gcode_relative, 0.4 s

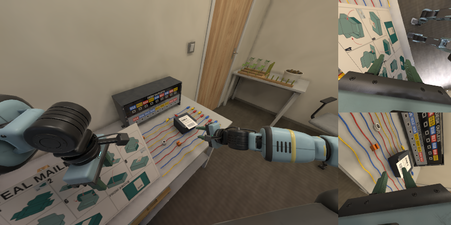R 544 -239 907, 72 38 -58, 58 13 81, 40. L 334 155 1028, 0 0 -100, -100 2 0, 56. Base. Camera 165 -13 1387, 76 -12 -64, -15 -99 0

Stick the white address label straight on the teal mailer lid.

T1 G91 G1 X45.0 Y-15.4 Z0.8 A-1.6 B-11.4 C0.7 S39.8
